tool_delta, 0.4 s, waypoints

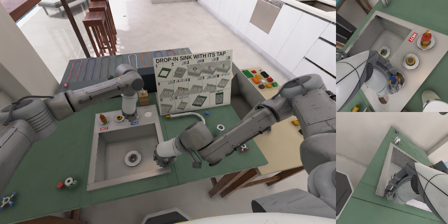R -10 626 239, 0 100 0, -100 0 1, 5, tips 17 40 134, 26 61 136, 7 61 135, -11 44 71. L -189 602 500, 4 91 42, 10 -42 90, 26, tips 15 -29 134, 26 -71 135, 7 -72 136, -11 -47 60. Base. Head -12 50. Camera 1496, 0 77 64, 100 0 0

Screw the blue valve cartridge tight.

R500499504500500500505t499495501i500500500m500500500r500500500 L498501501500539416508t499504500i500496500m500497499r500502509 B500500500 E499499
